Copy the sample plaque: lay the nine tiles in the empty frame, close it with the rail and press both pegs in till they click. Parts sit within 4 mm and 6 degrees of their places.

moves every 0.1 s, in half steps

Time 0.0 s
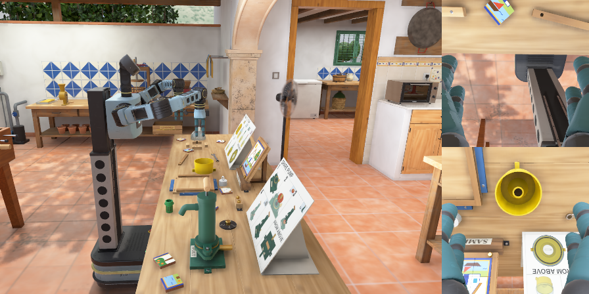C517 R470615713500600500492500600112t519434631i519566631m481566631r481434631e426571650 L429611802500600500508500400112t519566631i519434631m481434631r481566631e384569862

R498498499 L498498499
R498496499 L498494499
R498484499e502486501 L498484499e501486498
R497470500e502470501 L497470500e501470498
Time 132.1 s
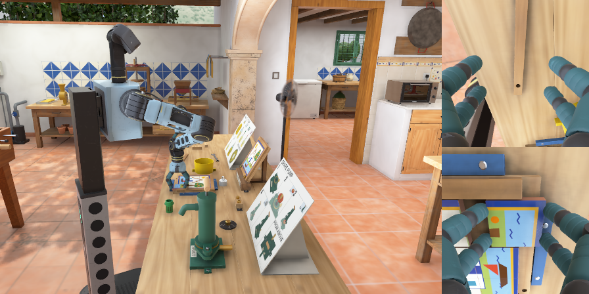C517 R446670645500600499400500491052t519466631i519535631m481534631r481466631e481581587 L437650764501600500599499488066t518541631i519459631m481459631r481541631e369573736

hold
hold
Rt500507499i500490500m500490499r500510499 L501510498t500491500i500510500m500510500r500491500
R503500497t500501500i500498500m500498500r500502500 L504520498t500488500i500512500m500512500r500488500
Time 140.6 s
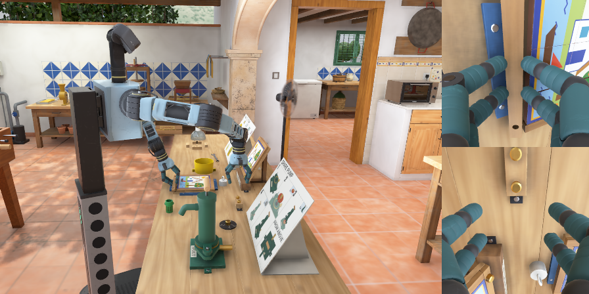C517 R521649616500600500400500493062t519461631i519539631m481539631r481461631e488562554 L439669658539592503592461505013t518513631i519484631m481485631r481514630e385595721

R497518497t500512500i500488500m500488500r500512500 Lt500502500i500498500m500498500r500502500
R497518497t500511500i500488500m500488500r500512500 Lt500504500i500496500m500496500r500504500
R497518497t500503499i500496499m500496499r500504499 Lt500505500i500495500m500496500r500505500
R497520497500498500500t500506499i500490498m500490498r500510498 Lt500504500m500496500
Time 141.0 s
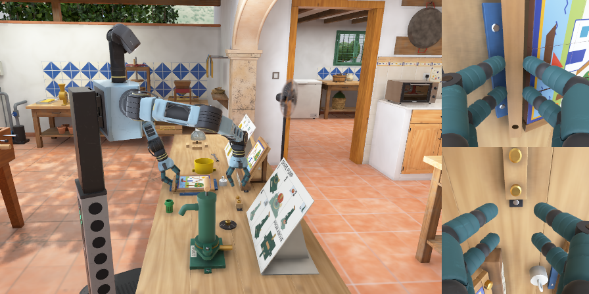C517 R521653615500600500400500493033t519476631i519525631m481525631r481475631e488564555 L439669658539592503592461505017t518515631i519482630m481483630r481516630e385595721

R497520500t500501500i500498500m500498500r500502500 L500498500t500504500m500495500
R497518500t500505500i500493499m500493499r500507499 L500496500t500504501i500495501m500495501r500505501
R498518499500500500500t500501501i500499501m500500501r500500501 L504496501i500495501r500501500
R497518497t500503499i500495499m500495499r500505499 L507498501t500501500m500496501
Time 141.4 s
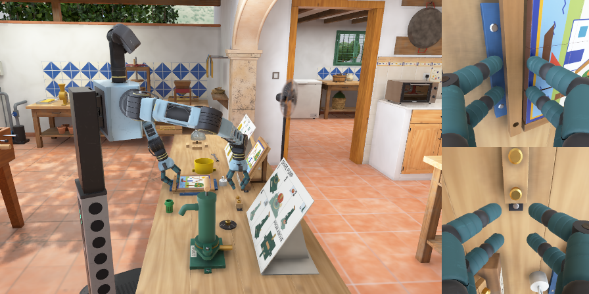C517 R521656615500600500400500492025t519479631i519520630m481520630r481480630e488566556 L439669658539592503592461505024t518519631i519479631m481479630r481520631e385595721

R496518499t500499501i500501501m500501501r500499501 L510498501t500499500
R497518500 L513500500
R500518500t500499501 L511500502m500499501
R498520499 L510500501
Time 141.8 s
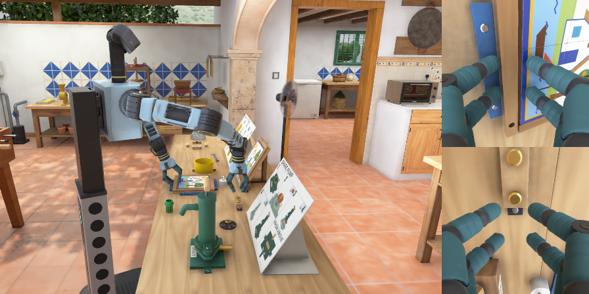C517 R521660615500600500400500492026t519478631i519521631m481520631r481480631e488568557 L441669658539592503592461505025t518518631i519477631m481477631r481519630e386595721

R497520500 Lm500500501
R497518500 Li500500501m500501500
R499518502 L500502500i500501500
R498518499 Li500502500m500502500
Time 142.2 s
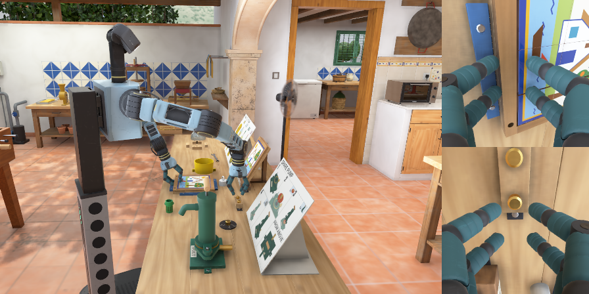C517 R521663615500600499400500493026t519479631i519521631m481521631r481479631e487570558 L442668658539592503592461505026t518518631i519476631m481477631r481519630e387594721

R498520499
R498518499 Li500502500m500503500
Li500502500
R500506500 Li500503499m500503499
